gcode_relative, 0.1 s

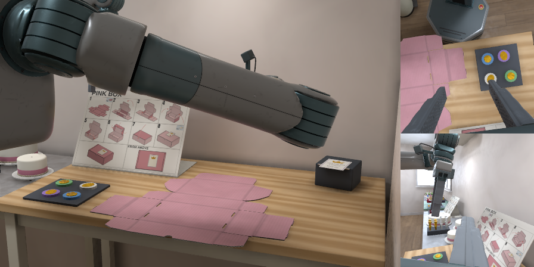R 626 11 359, -4 100 3, 99 4 -11, 0. L 500 230 329, -16 -6 -99, -37 93 1, 76. Base. Camera -368 -933 529, 72 66 -23, 67 -74 0

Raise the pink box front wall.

T1 G91 G1 X-2.4 Y-4.2 Z-11.3 A0.7 B7.9 C-6.2 S0.0
T2 G91 G1 X5.1 Y-13.4 Z-12.1 A-0.1 B0.8 C-0.1 S76.4
